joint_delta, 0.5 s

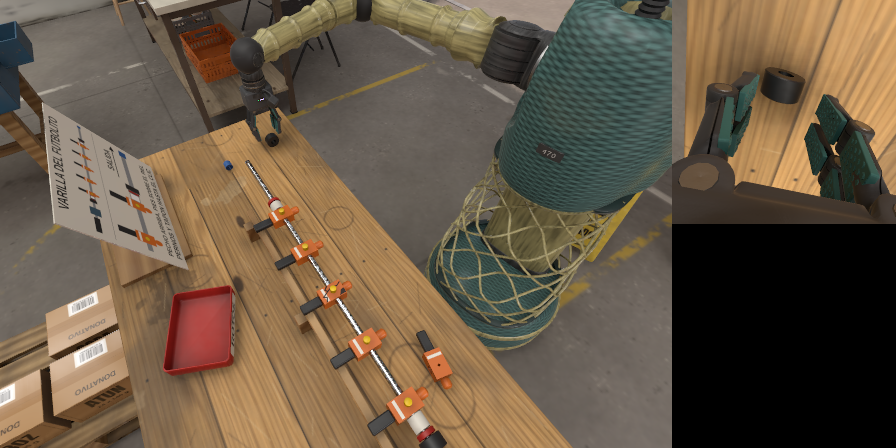R joints 102 91 80 103 91 92 -68, 573 -685 53, 0 1 -100, 98 -19 0, 56. Torso joints 562. Base. Camera 983 157 734, -38 -48 -79, -75 66 -4

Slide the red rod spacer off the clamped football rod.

R550463529508522575546492
